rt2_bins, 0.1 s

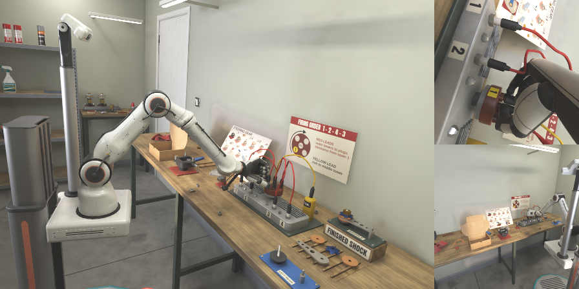R 864 55 130, 86 -30 -41, 36 93 6, 15, tips 25 41 155, 24 94 157, 9 61 105, -14 57 93, -31 56 84. Base. Camera 229 -1130 681, 26 93 -27, 96 -25 8

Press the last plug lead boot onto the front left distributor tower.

0 128 128 129 127 130 130 228 128 128 128 128 127 129 128 128 128 128 128 128 128 128 128 128 128 128
